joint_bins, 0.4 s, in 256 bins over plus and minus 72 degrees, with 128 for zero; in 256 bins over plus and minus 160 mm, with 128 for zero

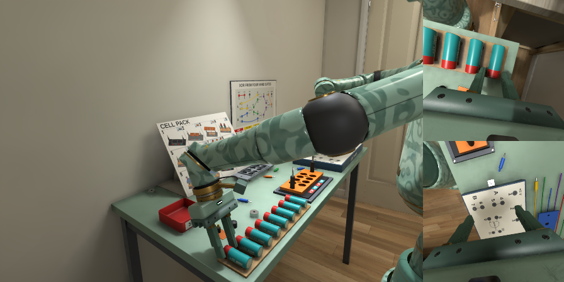R joints 89 65 -88 117 -129 104 116, 422 -302 154, 0 0 -100, 99 -12 0, 92. L joints 76 50 -89 59 123 -109 -143, 477 450 30, -34 3 -94, 12 99 -2, 35. Torso joints 327. Base. Camera 223 840 388, 57 -79 -22, -82 -57 -5

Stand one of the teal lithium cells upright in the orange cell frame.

128 128 128 128 128 128 128 212 127 127 128 127 127 129 127 80 128 128 128 128
